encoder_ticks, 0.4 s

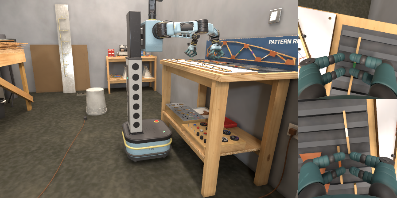R joints 96 18 -103 64 -93 98 49, 567 -178 886, -4 -34 -94, -100 8 1, 7, tips 19 -12 109, 19 12 109, -19 12 109, -19 -12 109. L joints 97 35 -102 81 -94 100 56, 528 247 885, -8 33 -94, 98 18 -2, 8, tips 19 12 109, 19 -12 109, -19 -12 109, -19 11 109. Torso joints 620. Base. Camera -354 -1561 998, 23 93 -28, 97 -24 0
3139,2255,877,2778,992,3164,2608,7,19,-12,109,19,12,109,-19,12,109,-19,-12,109,3147,2442,887,2971,980,3182,2682,8,19,12,109,19,-12,109,-19,-12,109,-19,11,109,620,0,0,2048

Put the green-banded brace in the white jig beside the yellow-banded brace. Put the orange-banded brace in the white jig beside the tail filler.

3131,2236,869,2713,971,3134,2515,7,19,-12,109,19,12,109,-19,12,109,-19,-12,109,3145,2429,878,2945,940,3143,2557,8,19,12,109,19,-13,110,-19,-12,109,-19,12,109,620,0,0,2048
